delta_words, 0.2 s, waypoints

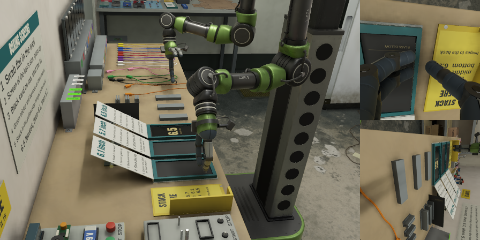R 5 557 1420, 22 45 -86, 11 -89 -44, 126, tips 0 -86 139, 12 84 140, -12 85 140. L 100 606 808, 3 99 -17, 15 -17 -97, 13, tips 0 16 145, 12 -14 147, -12 -14 147. Base. Camera 1463, 2 50 87, 100 -5 0

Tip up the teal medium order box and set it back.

R right 0 tipaway 0t500500500i500501500m500501500 L left 2 away 1 open 21t500513500i500487500m500487500 B500500500
